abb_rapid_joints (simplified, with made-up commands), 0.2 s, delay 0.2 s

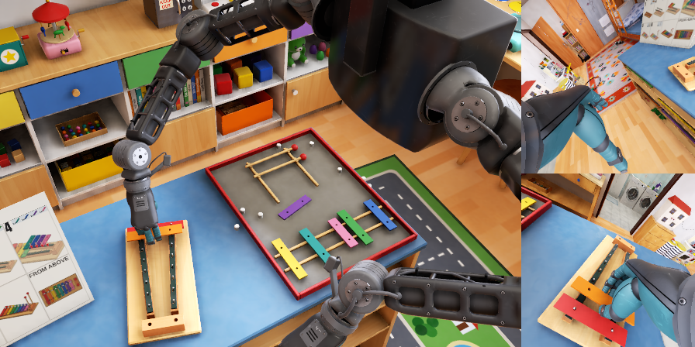R joints 50 47 -83 77 94 -44 -52, 503 -238 69, -9 -13 -99, 32 93 -15, 22, tips 15 29 124, 24 65 125, 7 65 125, -10 43 55. L joints 33 83 -62 130 30 -52 67, 429 319 239, 0 0 -100, -100 0 0, 96, tips 15 12 123, 21 -106 124, 4 -106 125, -13 -107 122. Torso joints 509. Camera 716 664 1171, -36 -61 -71, -86 50 1
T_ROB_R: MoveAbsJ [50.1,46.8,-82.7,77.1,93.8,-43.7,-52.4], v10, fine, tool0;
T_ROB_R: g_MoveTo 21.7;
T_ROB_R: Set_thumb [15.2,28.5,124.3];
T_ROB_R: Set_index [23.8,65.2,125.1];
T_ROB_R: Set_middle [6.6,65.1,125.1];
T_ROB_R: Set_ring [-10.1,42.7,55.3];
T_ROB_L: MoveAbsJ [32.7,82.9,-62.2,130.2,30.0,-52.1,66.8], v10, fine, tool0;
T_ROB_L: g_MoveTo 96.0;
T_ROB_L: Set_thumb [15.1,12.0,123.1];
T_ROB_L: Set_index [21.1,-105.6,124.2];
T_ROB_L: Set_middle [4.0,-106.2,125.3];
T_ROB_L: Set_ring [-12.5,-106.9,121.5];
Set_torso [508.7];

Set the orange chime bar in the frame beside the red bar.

T_ROB_R: MoveAbsJ [49.8,46.8,-82.9,77.4,93.2,-43.1,-51.9], v10, fine, tool0;
T_ROB_R: g_MoveTo 6.6;
T_ROB_R: Set_thumb [15.9,39.0,121.7];
T_ROB_R: Set_index [22.5,59.8,123.3];
T_ROB_R: Set_middle [6.3,59.5,123.1];
T_ROB_R: Set_ring [-10.1,41.9,55.8];
T_ROB_L: MoveAbsJ [32.7,82.9,-62.2,130.2,30.1,-52.0,66.8], v10, fine, tool0;
